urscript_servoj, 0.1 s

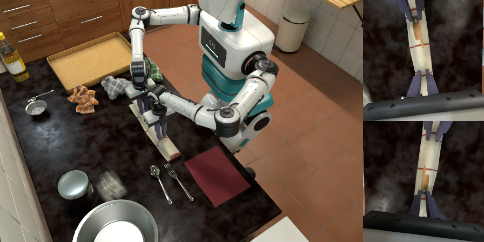R joints 95 17 -103 87 -84 79 -26, 475 -44 809, 0 0 -100, 100 9 0, 15. L joints 93 33 -99 99 92 -82 -19, 461 128 811, 0 0 -100, -100 -9 0, 16. Torso joints 274. Base. Camera 755 910 1897, -29 -57 -77, -89 45 0
servoj([1.6626, 0.2951, -1.7916, 1.5200, -1.4726, 1.3832, -0.4519]) # right
rq_move(225) # right
servoj([1.6234, 0.5692, -1.7295, 1.7212, 1.5987, -1.4355, -0.3375]) # left
rq_move(224) # left
set_torso([0.274])
set_base([0.000, 0.000, 0.0000])

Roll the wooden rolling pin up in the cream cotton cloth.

servoj([1.6550, 0.2833, -1.7912, 1.4797, -1.4717, 1.3846, -0.4781]) # right
servoj([1.6169, 0.5593, -1.7283, 1.6868, 1.5985, -1.4350, -0.3616]) # left
